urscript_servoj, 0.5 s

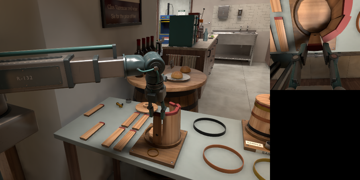R joints 57 92 65 65 11 -84 -57, 423 -495 187, 22 0 -98, 0 -100 0, 35. Torso joints 702. Base. Camera -225 -718 557, 84 42 -36, 44 -90 -2
servoj([0.9912, 1.5985, 0.065, 0.065, 0.1839, -1.4748, -0.9995])
rq_move(162)
set_torso([0.702])
set_base([0.000, 0.000, 0.0000])

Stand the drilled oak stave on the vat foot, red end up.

servoj([0.9862, 1.5980, 0.067, 0.067, 0.1769, -1.4797, -0.9943])
rq_move(127)
